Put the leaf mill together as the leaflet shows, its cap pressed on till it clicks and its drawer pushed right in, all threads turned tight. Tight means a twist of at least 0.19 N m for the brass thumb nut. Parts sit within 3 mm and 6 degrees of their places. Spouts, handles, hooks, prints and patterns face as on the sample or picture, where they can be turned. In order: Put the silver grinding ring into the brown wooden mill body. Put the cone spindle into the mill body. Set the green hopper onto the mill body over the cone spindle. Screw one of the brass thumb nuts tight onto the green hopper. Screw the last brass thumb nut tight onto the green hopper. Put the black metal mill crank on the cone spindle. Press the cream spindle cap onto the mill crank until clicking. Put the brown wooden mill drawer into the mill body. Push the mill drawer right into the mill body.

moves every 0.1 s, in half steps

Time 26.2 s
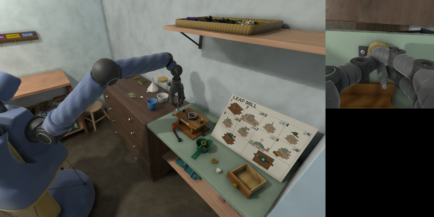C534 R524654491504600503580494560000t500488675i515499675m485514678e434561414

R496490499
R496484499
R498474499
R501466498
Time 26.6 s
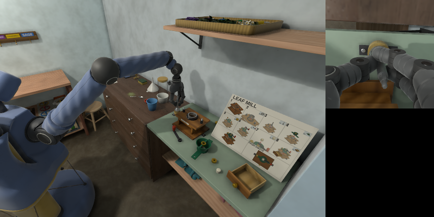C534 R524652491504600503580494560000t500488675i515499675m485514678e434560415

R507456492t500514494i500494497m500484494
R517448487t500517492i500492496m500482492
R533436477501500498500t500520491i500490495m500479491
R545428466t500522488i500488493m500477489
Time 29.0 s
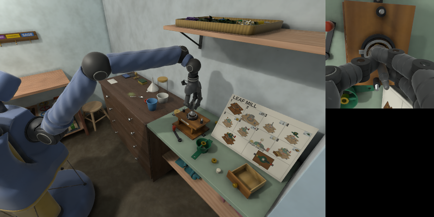C534 R544633451508600505579491560000t500489675i515497674m485514678e427554412

R496512499499500491500
R496512499500500494500
R496512499501500496500
R498512499
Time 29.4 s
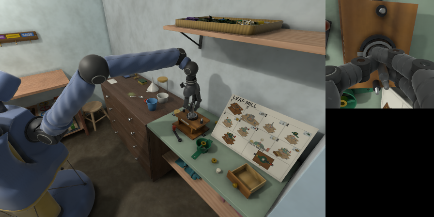C534 R544637451512599505579488560000t500489675i515497674m485514678e427555405

R498510499
R496506499
hold
R497498497
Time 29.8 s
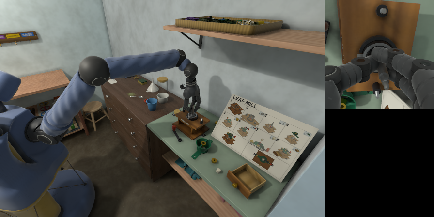C534 R544639451512599505579488560000t500489675i515497674m485514678e427556403

hold
R498496499
hold
R498498499t500519491i500489494m500478490
Rt500507497i500496498m500492497
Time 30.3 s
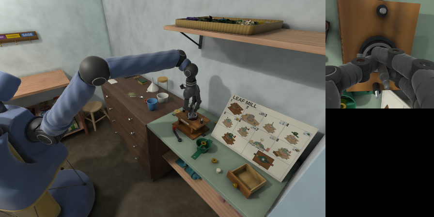C534 R544639451512599505579488560000t500489675i515497674m485514678e428556403

Rt500499500i500501500m500501500
Rt500498500i500502500m500502500
Rt500497500i500503500m500503500
Rt500496500i500504500m500503500
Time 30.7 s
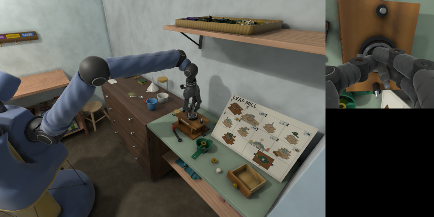C534 R544639451512599505579488560000t500487675i515499674m485516678e428556403

Rt500489501i500519502m500510500
Rt500491501i500521503m500508500
Ri500517503m500504500
Ri500509502
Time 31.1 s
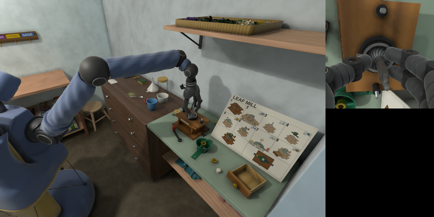C534 R544639451512599505579488560023t500477676i515519677m485525678e428556403

R499494497t500499500i500504501
R504492487t500499500i500503500
R512488476i500502500
R526484460500504500500
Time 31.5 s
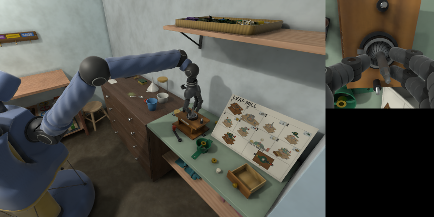C534 R546638449512599505579488560026t500475676i515523678m485524678e428556404

R534482448500508500500t500495500i500505500m500504499
R529490442501524503500t500487500i500513500m500512499
R520498444503542503500t500480500i500520500m500520500
R510508444503560505500t500476500i500525500m500525500e525528500
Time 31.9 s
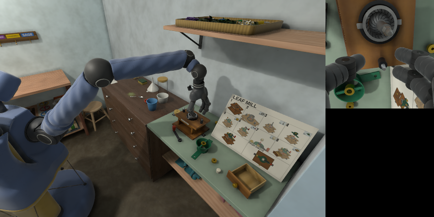C534 R552637437511599504589488545049t500463677i515535678m485535678e431559405

R504514442503572505500t500479500i500521500m500521500e518520504
R499520437502576507500e515518501
R499524430502578507500e516520495
R502528423503578505500e521526486
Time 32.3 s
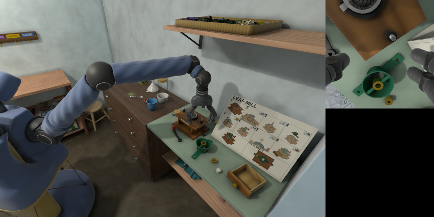C534 R553641424507600502599493491089t500443677i515555678m485555678e433561403

R502534416501578504500e525532483
R502536410498578506500m500501500e526536483
R501536412498574506500e531542481
R499540437499552504500
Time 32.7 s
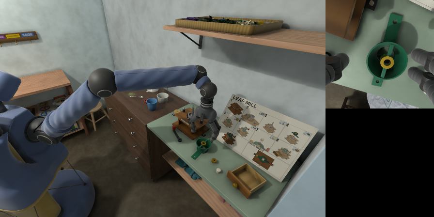C534 R554648407504600500582497443090t500443677i515556678m485555678e436567396

R498540466497528501500
R498524487498512499500
hold
hold
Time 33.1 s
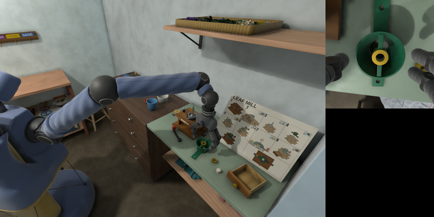C534 R554656401503600499569497428091t500442677i515556678m485556678e438571391

hold
R498506499
R498516499t500504500i500496500m500495500
R499526502t500511500i500489500m500489500
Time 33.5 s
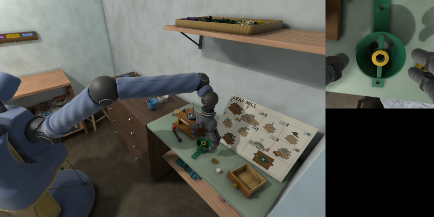C534 R554657401503600499570497428090t500443677i515556678m485556678e438572390

R499530502t500508500i500494500m500493500
R497532501t500502500i500498500m500498500
R496530499t500507500i500494500m500494500
R498522499500500500500t500521497i500484498m500484498
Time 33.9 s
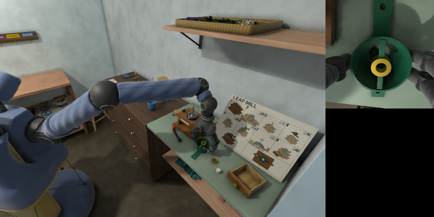C534 R554665401503600499570497428074t500451677i515548678m485548678e440575386

R498512499t500532492i500474495m500475495
Rt500496500i500502500m500502500
Rt500489502i500505501m500506501
Rt500488502i500506501m500507501
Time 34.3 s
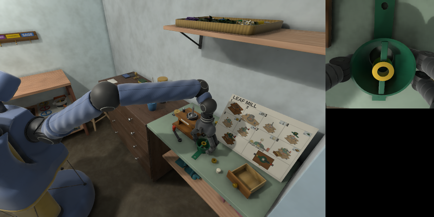C534 R554666401503600498570497428063t500457676i515543678m485542677e440576386

Rt500513499i500491500m500491500
Rt500530493i500479496m500479496
Rt500505500i500494500m500494500
Rt500502500i500495499m500496499
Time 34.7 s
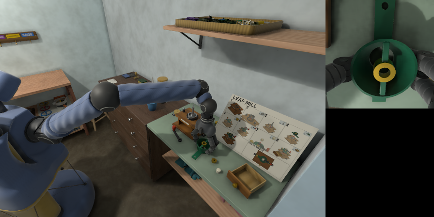C534 R554667401502600498570497428051t500465675i515539678m485539678e440576386

Rt500515497i500485497m500486497
Rt500529490i500476494m500477494
Rt500531489i500473493m500474493
Ri500472493m500473493
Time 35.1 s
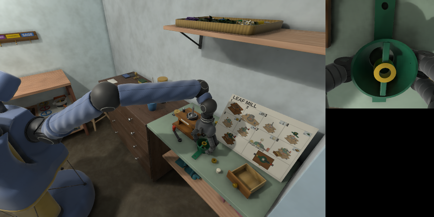C534 R554667401502600498570497428049t500467675i515539678m485538677e440576385

Rt500528491
hold
Rt500527491i500473493m500474493
R497484501500498500500
R500460506500494500500t500526492i500474493m500475494
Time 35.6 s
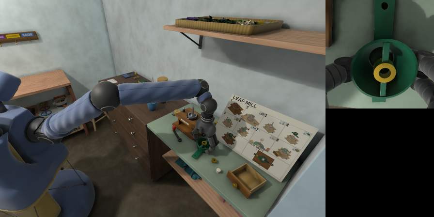C534 R554666401502600499570497429049t500466675i515538678m485538677e440575386

R503438518500486500500
R507426532500478500500
R509426543499472502500m500476494
R511426545499468502500i500475494
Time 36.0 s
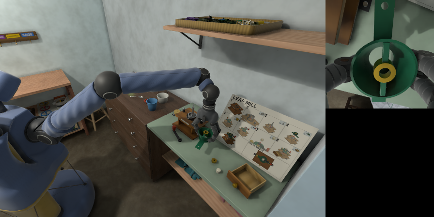C534 R556652407502600499580498440049t500466675i515538678m485538678e440570400

R510426547500466500500t500525492
R507424549500462500500
R501416557500452500500
R494412563500442500500
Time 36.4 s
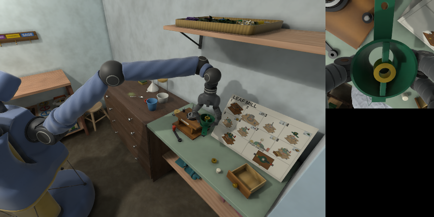C534 R558633421502600499596498472049t500466675i515538678m485538678e439566422

R487410567502434501500
R479416571501428503500
R469438576501424503500
R460464579501426503500
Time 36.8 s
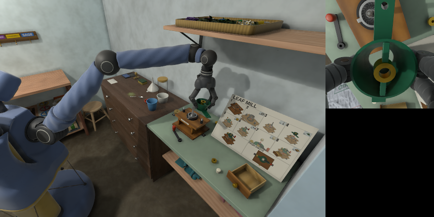C534 R553619437500600499597500525049t500466675i515538678m485538678e431558436

R454492578501430503500
R454514569501440503500
R466532546501460503500
R481536521501480503500
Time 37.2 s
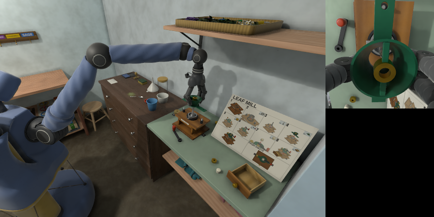C534 R545623450499600498580502559049t500466675i515538678m485538678e423550437

R492530506
R496518499
hold
hold
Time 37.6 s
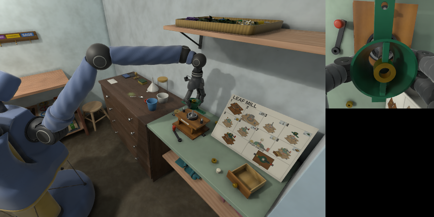C534 R545627450498600499580502560049t500466675i515538678m485538678e423550435

hold
R498496499
R499498497503500499500
R497500497504500495500
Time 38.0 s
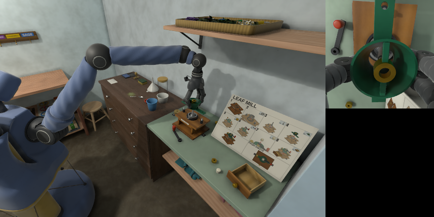C534 R545628450499600500580501560049t500466675i515538678m485538678e423550434

R497504495505500491500
R497510495508500488500
R496516494510500489500
R495520496
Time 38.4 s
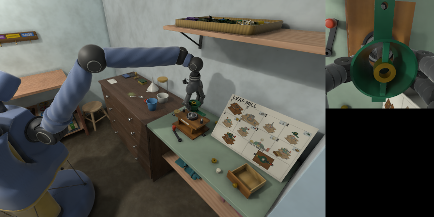C534 R545631449506600505580492560049t500466675i515538678m485538678e422548420

R496520499501500496500
R497520501
R498518499
R496518499
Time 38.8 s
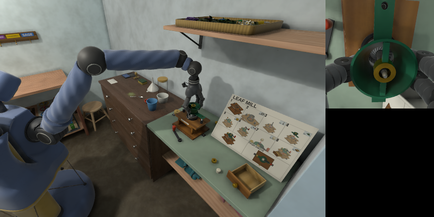C534 R545636450507600505580491560049t500466675i515538678m485538678e422549415

R496516499t500524493i500475493
R496516499
R496516499
R498512499
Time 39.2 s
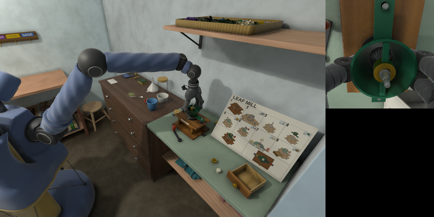C534 R545641450507600505580491560049t500466675i515538678m485537678e424550413

R498504499
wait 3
Rt500516496i500484496m500484496
Rt500504499i500496499m500496499
Rt500499500i500501500m500501500
Rt500498500i500502500m500502500
Rt500497500i500503500m500503500
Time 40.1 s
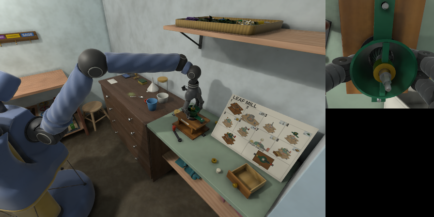C534 R545642450507600505580491560054t500463675i515541678m485540678e424551412

Rt500494500i500505500m500505500
Rt500486501i500512500m500512500
Ri500508500m500509500
Rt500492501m500505500
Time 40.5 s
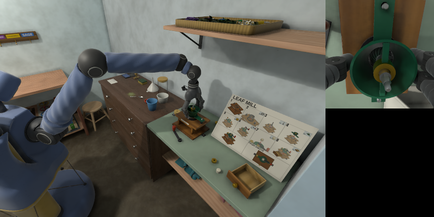C534 R545641450507600505580491560075t500452676i515549678m485549678e424551412

hold
R499498496
R506496487t500499500
R519494475
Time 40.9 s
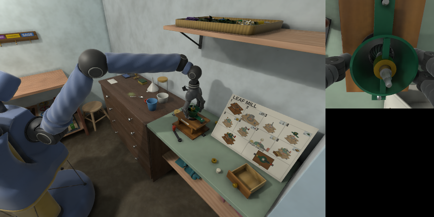C534 R546641449507600505580491560078t500449676i515550678m485550678e424551412

R532492460
R541494446t500506500i500494500m500494500
R545496433t500512500i500488500m500488500
R546498422t500512500i500488500m500488500
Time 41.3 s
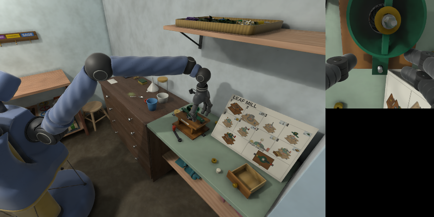C534 R556641436507600505580491560063t500457676i515542678m485542678e429555414

R543502413t500512500i500488500m500488500
R537508405497500501500t500512500i500488500m500488500e534538498
R526518401t500502500i500499500m500499500
R514526399t500510497i500492498m500492498
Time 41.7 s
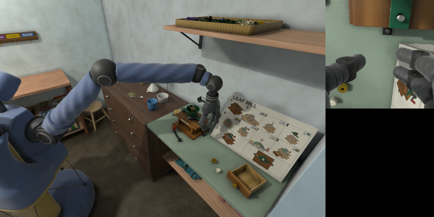C534 R563644416506600504580493560043t500467676i515533678m485533678e434561412

R508532397t500503500i500495500m500496500
R504534396t500510498i500492499m500492499
R501536399t500497502i500501501m500502501
R498534401t500503500i500497500m500498500
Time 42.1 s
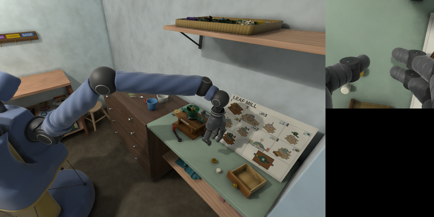C534 R564652394506600505580492560032t500473676i515527677m485528677e436565401

R497536400t500497501i500501501m500501501
R497538413497502501500
R499540445
R499534477498500499500
